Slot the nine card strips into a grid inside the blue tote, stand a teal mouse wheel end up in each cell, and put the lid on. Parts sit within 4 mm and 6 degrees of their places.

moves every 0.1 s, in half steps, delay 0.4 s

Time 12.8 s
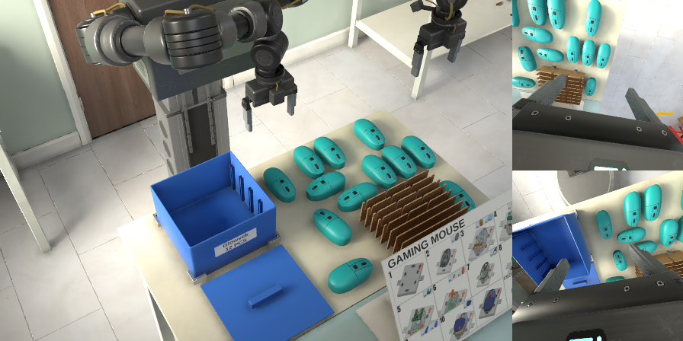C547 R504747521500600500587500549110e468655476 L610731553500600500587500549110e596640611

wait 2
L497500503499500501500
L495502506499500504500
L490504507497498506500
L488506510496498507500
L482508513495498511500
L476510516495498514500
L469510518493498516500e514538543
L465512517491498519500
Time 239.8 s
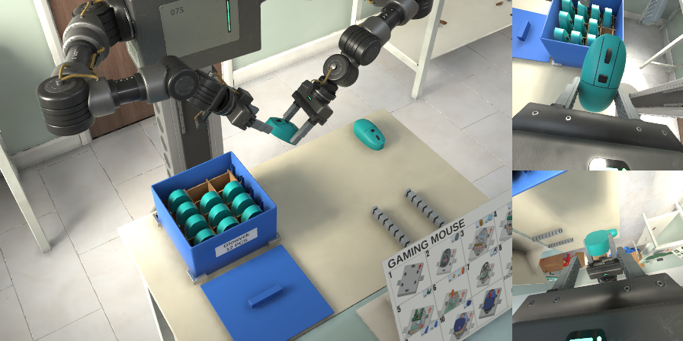C547 R500746521562571532455499590068e401690472 L515765528437571468455500589060e600702595

R527536515
R537548521
R539544517e547528503
R527530515
R513514507500500500460
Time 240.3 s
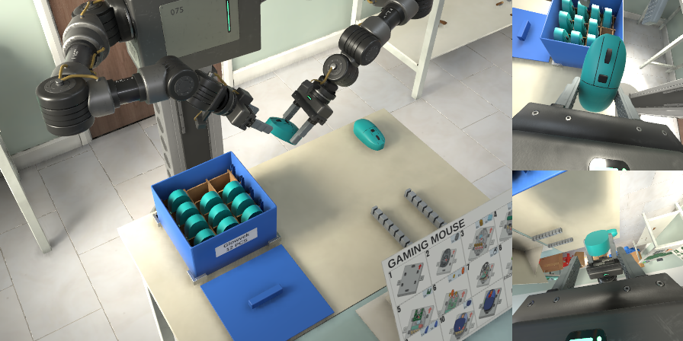C547 R500746521563571532455500589068e401691472 L515765528437571468455500589060e601702595

R501502501500500500460
R497500500500500500460
R499498501500500500460
R500500500500500500490 L501500501500500500519
R501498501500500500490
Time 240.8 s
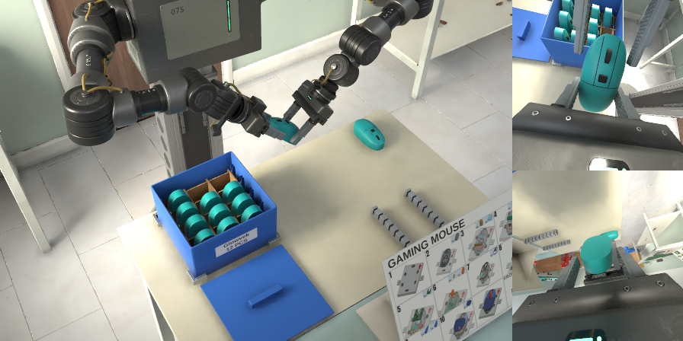C547 R508756525563571532454500589067e410697472 L515765528437571468455500589060e600702595

R500498500500500500490
hold
hold
R500500500
R497496500 L501496501
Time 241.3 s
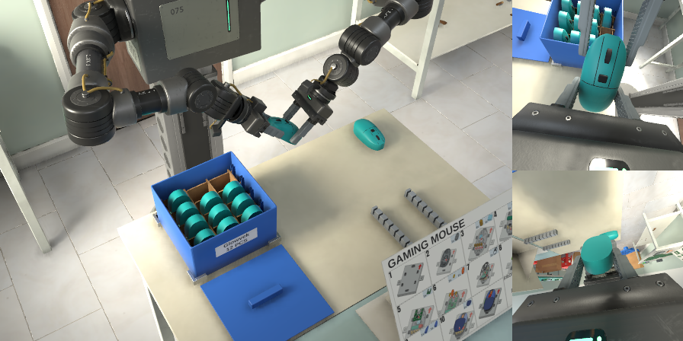C547 R508756525563571532454500589054e411697472 L515765528437571468455500589060e601702595

R481480491 L520482511
R463464481497498500500 L540468524503498500500
R450466478482484502500 L561474541513490498500
R447480480466468504500 L571490553525478496500e516472570
R447492478458458507500 L578512560537466493500e510476562
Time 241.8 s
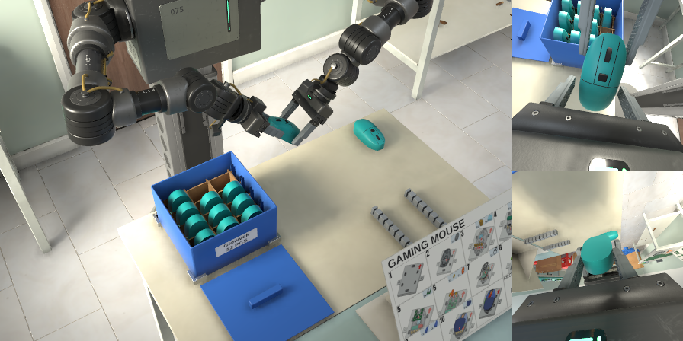C547 R507756525563571532454500589054e410697472 L515765529437571468455500589079e601702595

R447500475458456510500 L578528560541458492500e506484552
R445502473459454511500 L574538561542454490500e501492542
R444500475461452510500 L571538559542452490500
R444500475462450511500 L571538559541452489500
R444500475464450512500e496448516 L573536560538450486496
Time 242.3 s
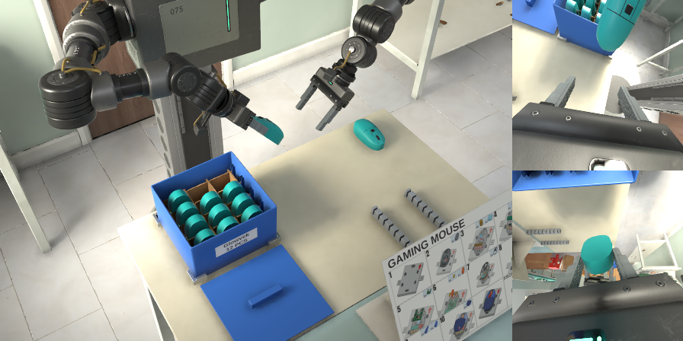C547 R495750519554579528436517575054e403686473 L532762540444578472440486579079e604696610

R444500475467450515500 L574536561536448485500
R445500476469448515500 L574536561535448483500
R444498475472446518500 L574536561531446482500
R444498475475446518500 L573536560529446481500
R444498475478446518500 L571536559526444481500e499502524
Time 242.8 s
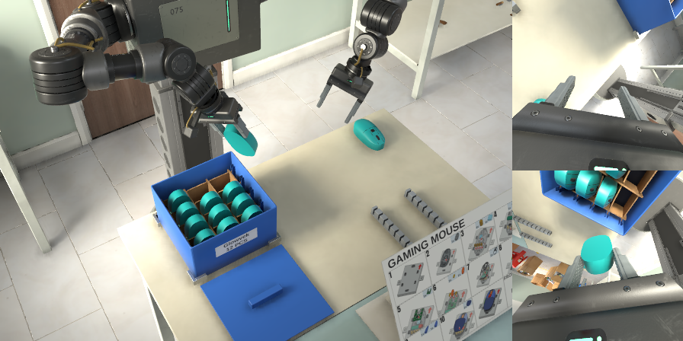C547 R482750513538591520412529537054e401674476 L548771554460589480414472543079e605695621

R445502476478446518500 L573540557523444478500e499504518
R448512476481444520500 L568548556521444478500e499510516
R454522479482446522500 L561558549518446478500
R470536485489460517500 L542562534515456481500
R483542492493474510500 L523558519509470484500
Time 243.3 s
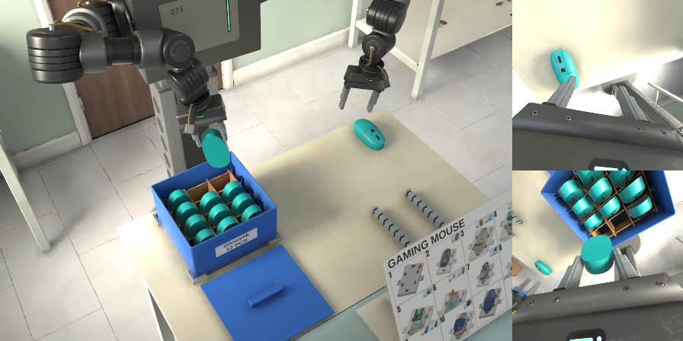C547 R468750507517598510403518487054e400665479 L567779569480598490402479492075e605697629

R493532496e517512497 L509538505505484491500
R496512499499496501500 L501514501
R499500501
hold
hold
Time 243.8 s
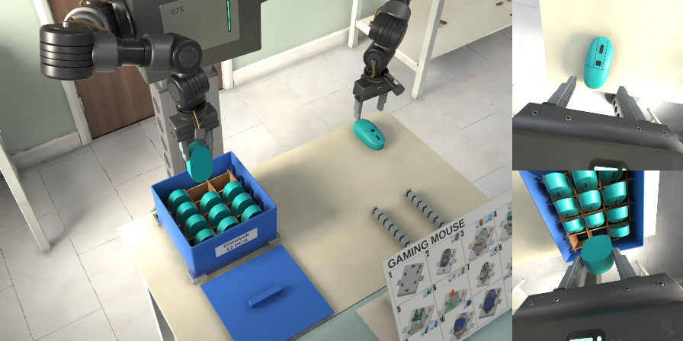C547 R459757502500600501414501449054e406664480 L579793580499600500412499452075e605701629

hold
hold
R499500499 L499500499
hold
R500500500 L500500500
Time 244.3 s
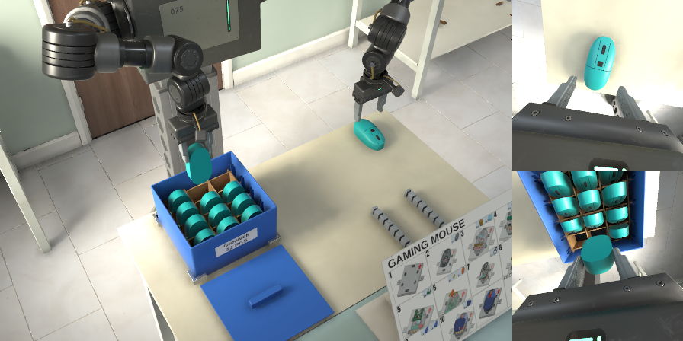C547 R459758502500600500415500447054e407664481 L580795580500600501414500449075e605701628

hold
hold
hold
R499522501 L500510500
R499546504 L500522503499502499500
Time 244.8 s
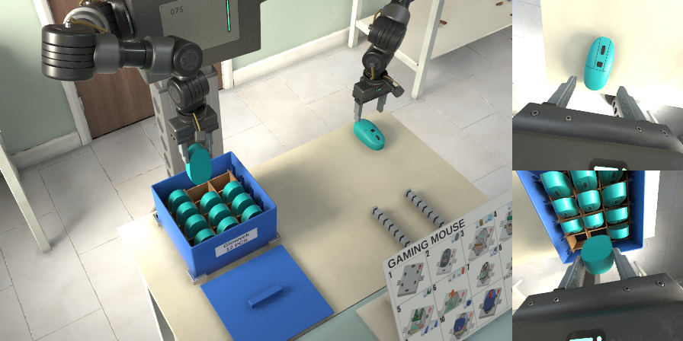C547 R459759502500600500415500448054e407664480 L580795580500600501414500450075e605701628

R499562504 L503532503
R499564501 L503538503499504501500
R500562500 L501540501
R499560499 L500540503
R500562497e515546490 L499538501
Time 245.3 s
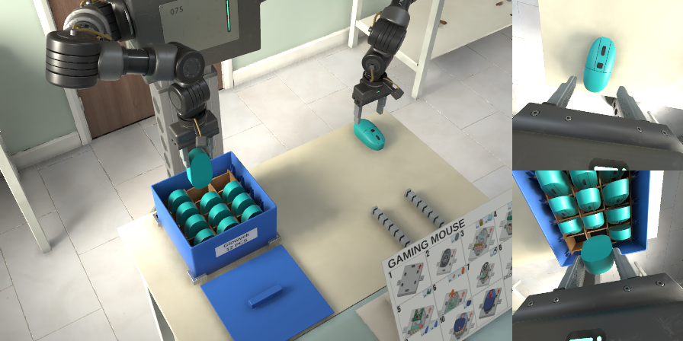C547 R458763502500600500415500447054e408667479 L580797580500600501413501450075e605702628

R501564496e512546490 L500536500
R503560497e515546492 L499528499
R500554500 L500524500
R499540501 L499520501
R499528501 L499518501
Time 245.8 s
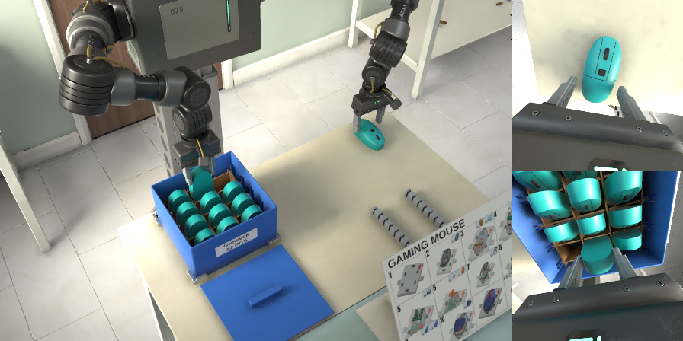C547 R458779502500600500415500447054e412680476 L580807580500600500413500451075e605707626

R500514500 L500510500
hold
hold
hold
R500502500503500500510 L500498500500500500460
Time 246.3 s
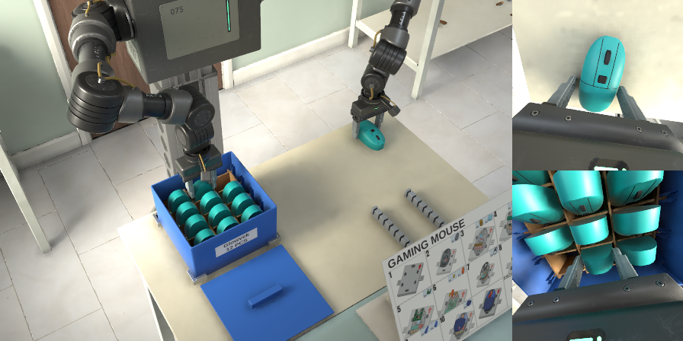C547 R459792502500600500415500448054e415690474 L580814580500600500413500451075e605710625

R500502500503500500504 L500498500500500500460
L500500500500500500460
L500500500500500500460
L500500500500500500490
R499502501500500500500 L500500500500500500490
R499490501 L500484500500500500490
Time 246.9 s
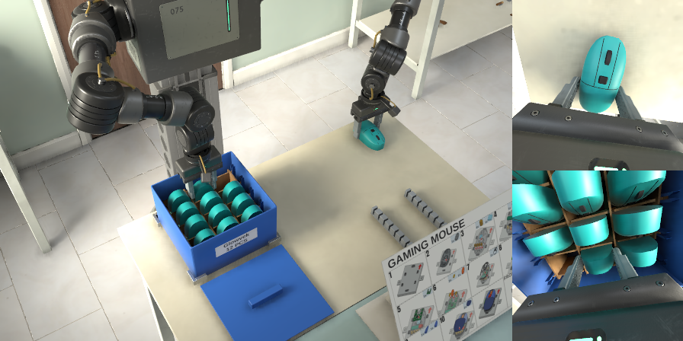C547 R459792502499600501415500447054e415691474 L580814580500600500413500451060e605710625

R500468500 L500458500
R501440499500504497500 L496428496499506501500
R501420501503512494500 L489408495496520507500
R503412503507528490500e451438506 L474404481492534514500e500456530
R509420505512544484500e438450505 L455414466488546519500
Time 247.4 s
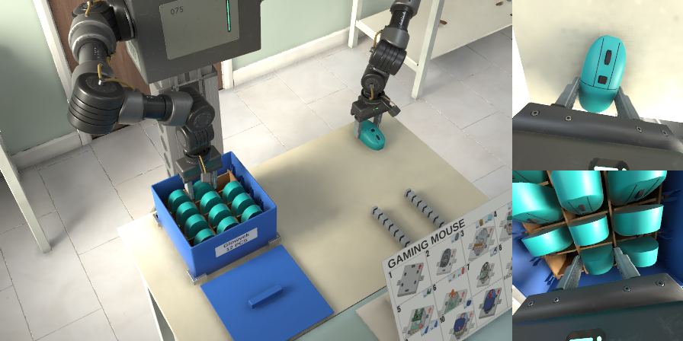C547 R459792502499600501415500447058e415690474 L580813580500600500413500451060e605710625

R519430509516554480510 L436432448484552520500
R532436513519558480500 L423450439481554520500
R543444518523558481500 L417462433478554521500
R555452524525556482500 L416466435477554519500
R562458528528556482500 L416466435472552518500e499492458
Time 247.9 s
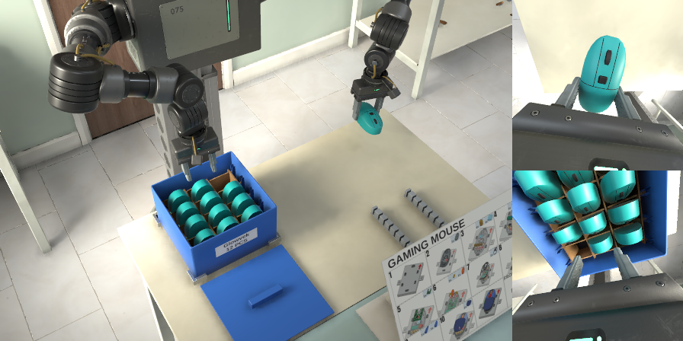C547 R459775502505600503409506459058e405677475 L577795578493600496406492466060e605701631

R563462529529554484500 L416466435471550516500e499490455
R563464529531554485500 L417466433468550517500
R563464529535552486500 L416466432467548515500
R563464529536552488500 L416468432465546514500
R562462528539550487500e503518497 L416466435462546511500
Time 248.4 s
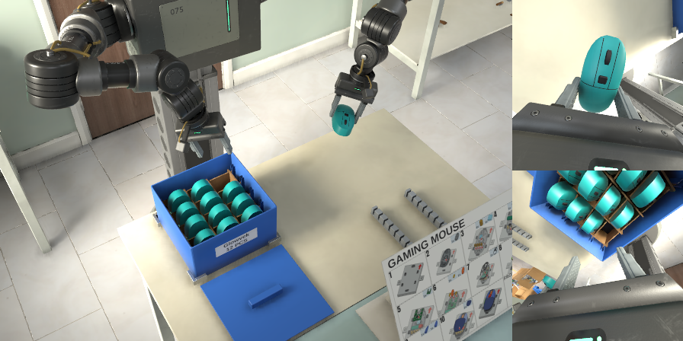C547 R471760508528595515405526516068e397676475 L555782561471595486406474520060e605698621

R563462529541548489500 L416464435459546511500e488508448
R560466529542546490500 L416464435459544511500e488508445
R557474526541542492500 L422464435461540510500e488512445
R550490522537536493500 L429468441462534508500e484512450
R536504517527524495500 L448478456469524507500
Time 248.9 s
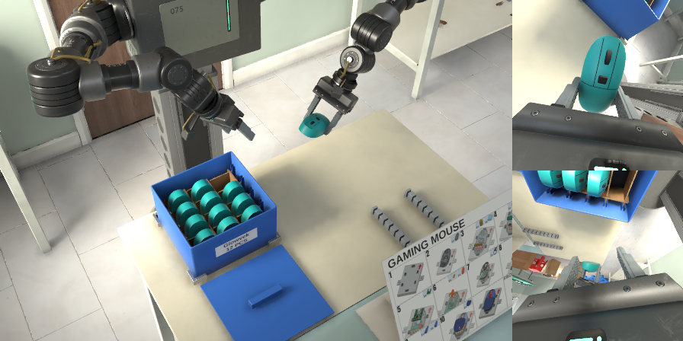C547 R487750515548584525427523564068e398680474 L534774544452585476427477564060e604699608

R516504509514512497500 L474488478483512503500
hold
hold
L499500501
hold
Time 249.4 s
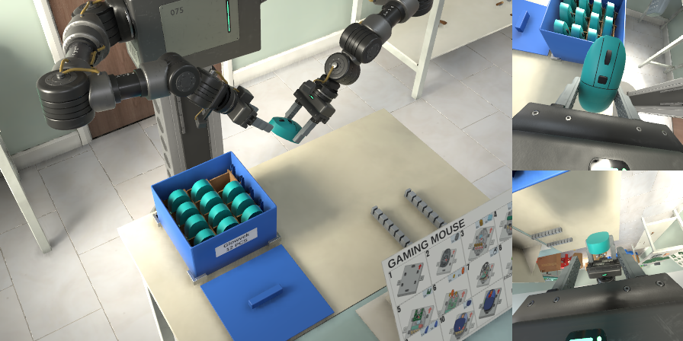C547 R500746521561573531452503588068e402687473 L517766530439573470452496588060e601701595

hold
B501500496
B503500486
R500500500 B507500469
B510500453
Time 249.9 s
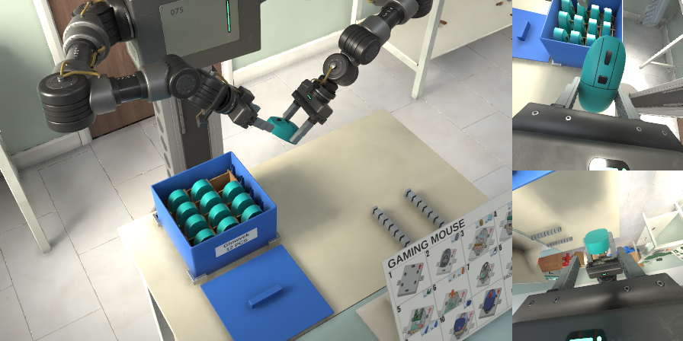C547 R501746521563571532455500589068e401688472 L515765529437571468455500589060e600702595

R496502493 L497500494 B513499440
B516499430
L496500496500502500500 B517499425
L497500500 B517499423
B516499426
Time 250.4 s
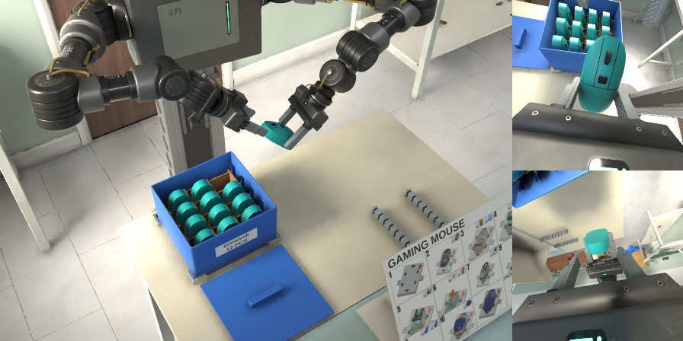C547 R497746518564571528459500591068e393688474 L511765524435571471460500591060e600702582

B515499433
B513499443
L501498501 B510499457
B507500473
R504498504 L504498501499498501500
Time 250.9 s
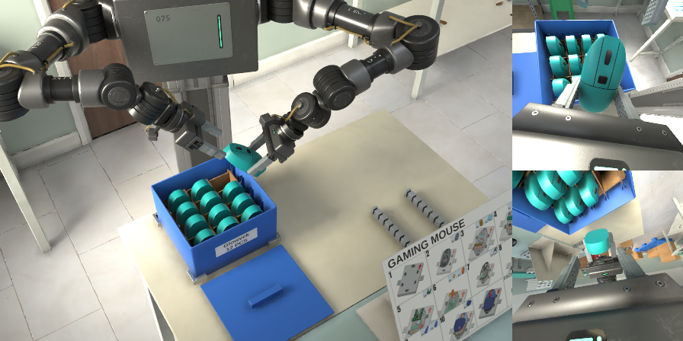C547 R475746499569571512483500599068e362688483 L490765502430571489484500599060e590702535

L506498503
hold
hold
hold
hold
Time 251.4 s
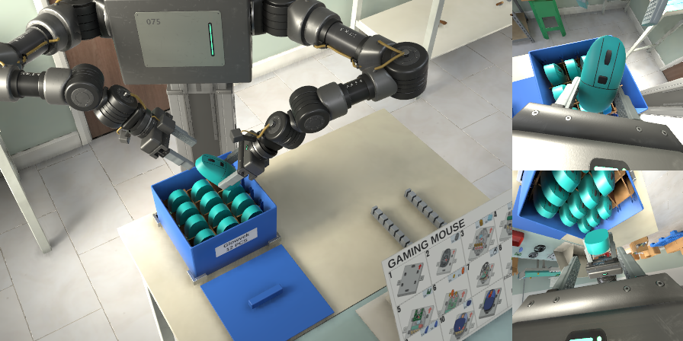C547 R458746491571571501499500600068e348688492 L474765491429571500500500600060e580702512

hold
R501500501
hold
hold
R514520500
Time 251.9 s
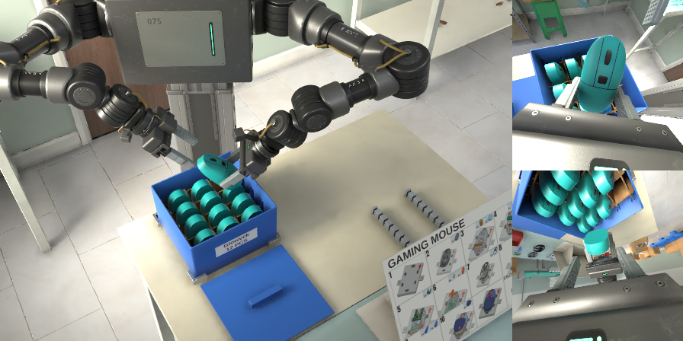C547 R459746491570571501499500600068e348688491 L475765491429571499499500600060e581702513

R528540499
R541552500
R541546500
R530530500
R513514501500500500460
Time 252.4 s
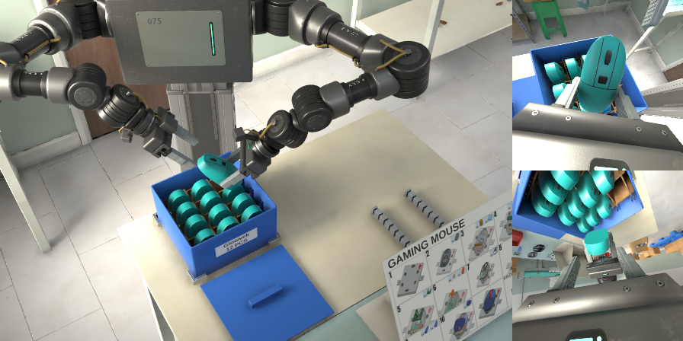C547 R459746491570571501499500600068e349689491 L475765491429571499499500600060e581702513

R501504501500500500460
R499500501500500500460
R500500500500502500490
R501500499500502500490 L500500500500500500519
R501500499500500500490
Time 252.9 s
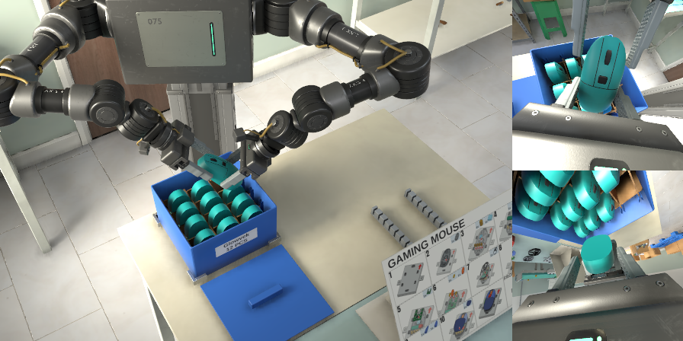C547 R468756491570571501499500600065e358697487 L475765491429570499499500600060e581702513

hold
hold
hold
hold
R496494502 L503498500
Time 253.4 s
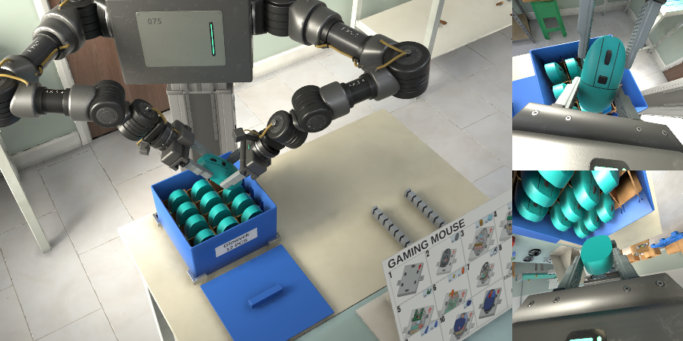C547 R468757491570571501499500600054e358697487 L475765491429570499499500600061e581702513

R480478503 L513488501
R468462505496498502500 L525476499
R475464512485484508500 L538462495
R491478519471468516500e526440502 L546458486
R506494522464458521500e549438497 L546472463
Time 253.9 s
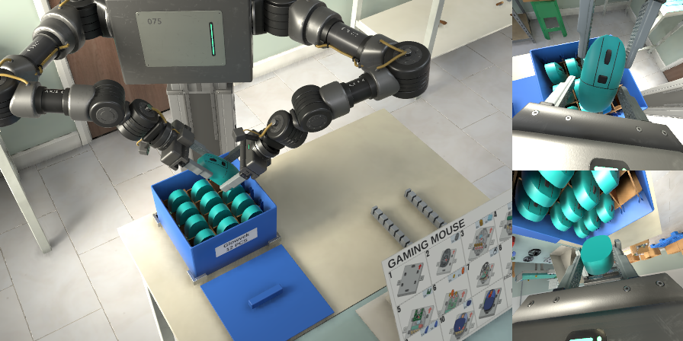C547 R467756491570571501499500600054e358697487 L475765491429571499499500600079e581702513

R513500521463454522500e558440497 L536494441501498499500
R513500518467452521500e561448499 L526512426505494489500
R509500517467452521500 L519518422511490477500
R508500518470452521500 L515520423513486471500
R508498521470450521500 L516520425512484470467
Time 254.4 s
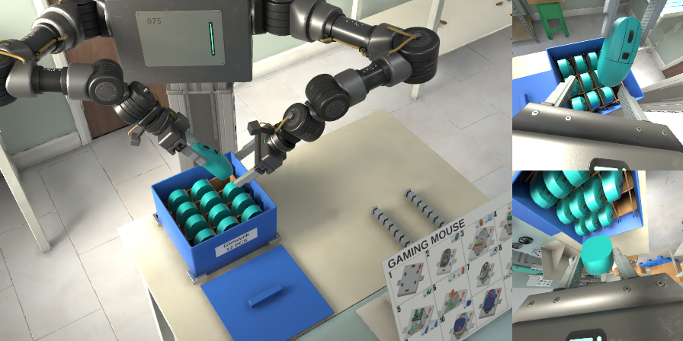C547 R464750495562579501476518595054e359685488 L485757486429571499499500600079e587697520

R512498522472448521500 L520522426510482471500
R513498521475446521500 L523522423509482470500
R512500519477446522500 L522522421509482470500e423466450
R509500520478446521500 L519520422507482469500e419470452
R509498522481446520500 L519522424506482470500e416480455
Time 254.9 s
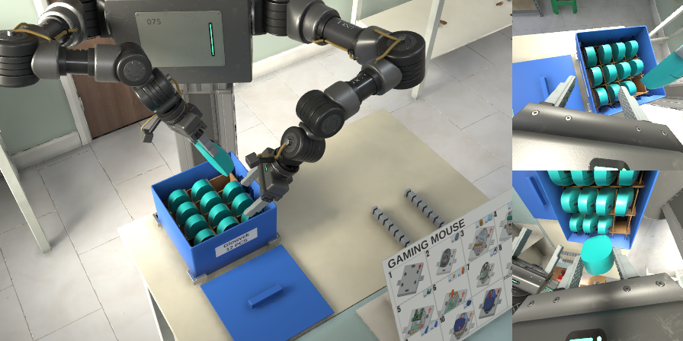C547 R466750500546589501435534568054e375673489 L490762467444583500488492599072e577693510

R511498521484446520500 L519526427506482470500
R512500519485444522500e565464528 L519534430505482472500
R512502519486444520500e563466529 L519544433503480470500
R510504518489444520500 L518558446502480469500
R508510518491442522500 L516566457502480469500
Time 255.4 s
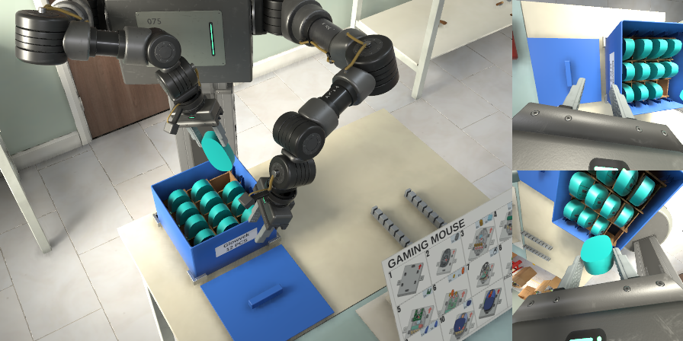C547 R469750505528596501407528523054e391663493 L496767448466594500471489595046e558686498

R505516515494442521500 L512574473500482470500
R505520513495444520500 L509574484499484475500
R503528508498458514500 L504566493499488483500
R503534506499474510500 L501552499
R500526503500488503500 L500530500
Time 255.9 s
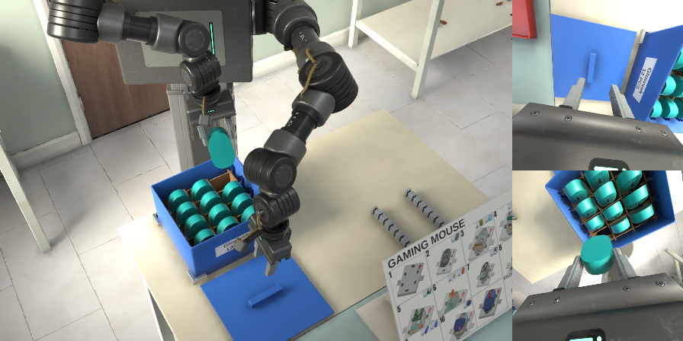C547 R472752510510600500405509471054e408656500 L500780434490599501453495588046e534690488

hold
hold
R499498501500500500500
hold
hold
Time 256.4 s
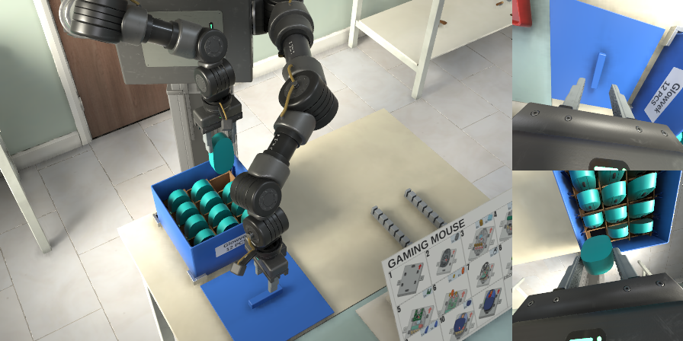C547 R473759511500600500415500447054e418658503 L501793432500600500447499585046e524700485

hold
R501500501 L501500501
hold
hold
hold
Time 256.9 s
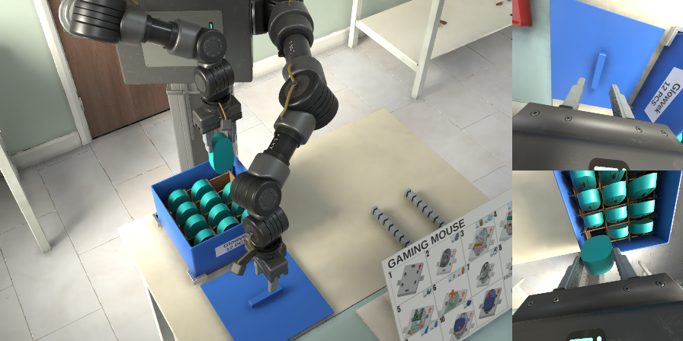C547 R473759511500600500415500447054e418658503 L501793432500600500447500585046e524700485

R500522503 L500510500
R500548503501500501500 L499520499
R499564504e524540489 L497532500500502500500
R500564500501502501500 L499538499
R500560500 L497542500
